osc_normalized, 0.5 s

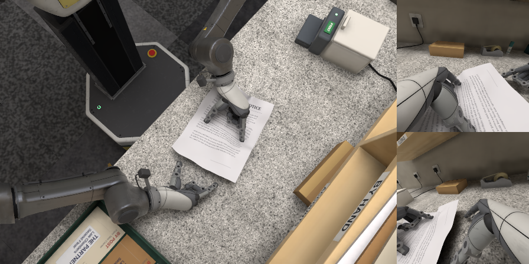R 556 -170 25, -14 74 -65, 99 15 -4, 71, tips 9 -8 133, 16 110 135, 7 47 80, -11 44 71. L 527 -15 15, 13 -60 -79, -97 -25 3, 69, tips 9 6 134, 16 -112 134, 7 -47 80, -11 -43 72. Camera 623 -233 953, -15 17 -97, 75 66 -1

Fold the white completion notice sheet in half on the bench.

[-0.027, 0.154, -0.025, 0.014, 0.002, 0.002, -0.36, 0.000, 0.000, 0.000, 0.000, 0.000, 0.000, 0.000, 0.000, 0.000, 0.000, 0.000, 0.000, 0.000, 0.000, 0.000, 0.000, 0.000, 0.000, -0.29, 0.000, 0.000, 0.000, 0.004, 0.007, 0.000, 0.000, 0.000, 0.000, 0.000, 0.000, 0.000]
